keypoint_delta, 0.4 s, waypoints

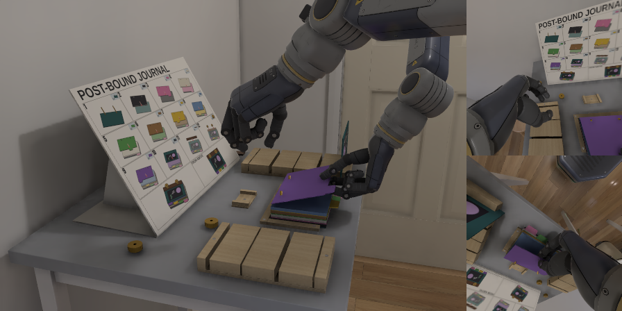R 176 346 801, -90 34 29, 30 94 -18, 0, tips 14 40 124, 24 51 126, 6 53 125, -10 43 56, -22 42 51. L 30 222 678, 2 94 34, 100 -1 -1, 26, tips 15 -26 124, 24 -67 125, 7 -67 126, -10 -41 66, -22 -39 60. Base. Camera 414, -1 34 94, 100 3 0

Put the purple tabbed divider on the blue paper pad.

R493484499511533499522539499t500496500i500504501m500504500r500500500l500500500 L500500500504500500495500500t500500500i500500500m500500500r500500500l500500500 B500500500
